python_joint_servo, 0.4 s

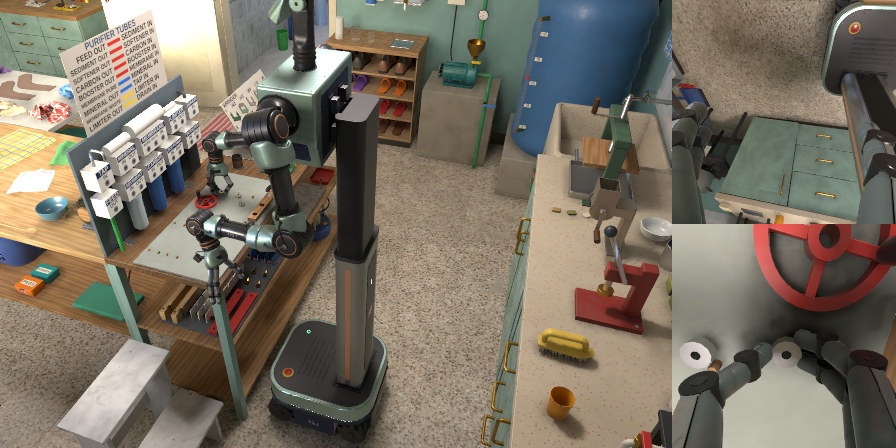R joints 30 -1 46 -1 -75 -3, 554 -222 27, 0 0 -100, 100 6 0, 18, tips 0 -18 146, 12 17 146, -12 18 147. L joints -20 8 109 -1 -111 90, 223 313 76, -36 17 -92, -5 -99 -16, 126, tips 0 75 145, 12 -74 147, -12 -74 147. Torso joints 934. Base. Camera -515 1336 1293, 26 -74 -62, -94 -33 -1
right.servo_j([0.515, -0.026, 0.806, -0.019, -1.318, -0.044])
right.gripper.move(0.018)
right.move_thumb(0.000, -0.018, 0.146)
right.move_index(0.012, 0.017, 0.146)
right.move_middle(-0.012, 0.018, 0.147)
left.servo_j([-0.343, 0.145, 1.907, -0.024, -1.939, 1.567])
left.gripper.move(0.126)
left.move_thumb(0.000, 0.075, 0.145)
left.move_index(0.012, -0.074, 0.147)
left.move_middle(-0.012, -0.074, 0.147)
torso.move(0.934)
base.move(0.000, 0.000, 0.000)

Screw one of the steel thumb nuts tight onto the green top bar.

right.servo_j([0.458, 0.000, 1.044, -0.002, -1.504, -0.021])
right.gripper.move(0.003)
right.move_thumb(0.000, -0.010, 0.143)
right.move_index(0.012, 0.012, 0.144)
right.move_middle(-0.012, 0.010, 0.144)
left.servo_j([-0.345, 0.145, 1.909, -0.025, -1.939, 1.567])
